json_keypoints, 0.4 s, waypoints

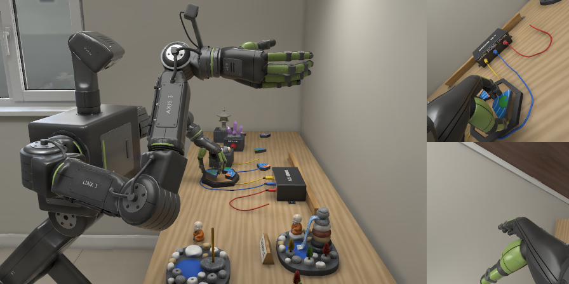R 557 -94 536, 72 67 15, 69 -69 -23, 96, tips 15 -12 123, 21 106 124, 4 106 125, -13 107 122, -28 104 102. L 221 474 52, 2 -1 -100, -99 -12 -1, 46, tips 15 -17 124, 24 -78 126, 6 -77 125, -10 -42 57, -22 -42 52. Base. Camera 644 -927 579, -27 92 -27, 96 28 -1
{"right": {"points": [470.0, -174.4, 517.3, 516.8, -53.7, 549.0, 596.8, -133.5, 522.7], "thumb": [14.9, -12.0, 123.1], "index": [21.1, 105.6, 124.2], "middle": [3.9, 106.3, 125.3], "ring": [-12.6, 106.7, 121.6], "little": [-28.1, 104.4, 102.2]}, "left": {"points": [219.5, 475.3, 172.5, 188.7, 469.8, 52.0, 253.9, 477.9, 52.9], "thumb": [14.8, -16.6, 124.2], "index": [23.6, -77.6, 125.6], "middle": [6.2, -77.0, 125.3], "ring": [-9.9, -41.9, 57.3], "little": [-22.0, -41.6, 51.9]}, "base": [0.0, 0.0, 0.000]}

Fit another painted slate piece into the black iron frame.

{"right": {"points": [470.1, -174.5, 517.2, 516.9, -53.9, 549.1, 596.8, -133.7, 522.6]}, "left": {"points": [219.8, 475.7, 162.8, 196.4, 471.4, 42.5, 246.8, 477.8, 43.2], "thumb": [16.8, -24.6, 123.2], "index": [23.1, -74.3, 124.7], "middle": [5.7, -73.2, 124.5], "ring": [-10.0, -41.2, 57.7], "little": [-21.7, -41.7, 51.8]}, "base": [0.0, 0.2, 0.000]}
